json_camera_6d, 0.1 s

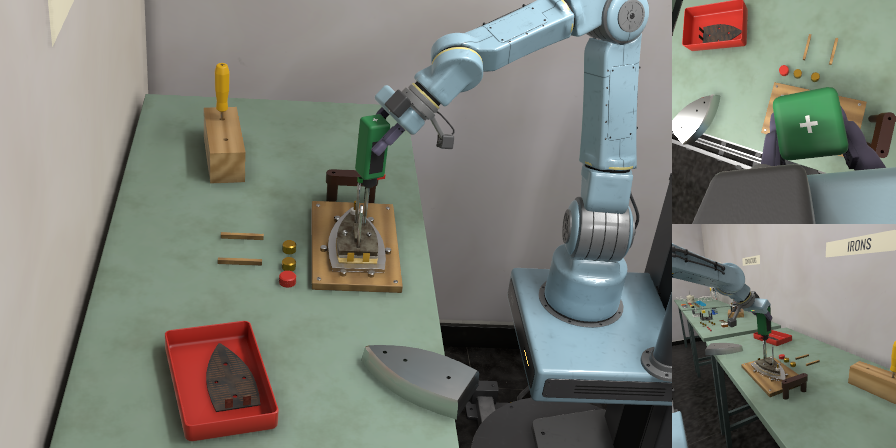R 72 -133 1845, -68 72 13, -42 -54 73, 41. Base. Camera 1165, 6 -83 -56
{"arm": {"position": [0.072, -0.133, 1.845], "rotation": [-0.598, -0.445, -0.667, -0.419, -0.535, 0.733], "gripper": 0.041}, "base": [0.000, 0.000, 0.000]}

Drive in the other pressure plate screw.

{"arm": {"position": [0.049, -0.134, 1.842], "rotation": [-0.596, -0.444, -0.669, -0.419, -0.539, 0.731], "gripper": 0.032}, "base": [0.000, 0.000, 0.000]}
